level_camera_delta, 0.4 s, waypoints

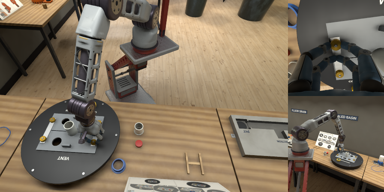R -222 748 372, -1 100 0, -99 -1 14, 21, tips 18 -18 147, 18 19 147, -18 6 142, -18 -4 142. Base. Camera 836, 2 75 66, 100 -3 0

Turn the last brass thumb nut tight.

R507499496500557500485t500521491i501473488m500487493r500513493 B500500500
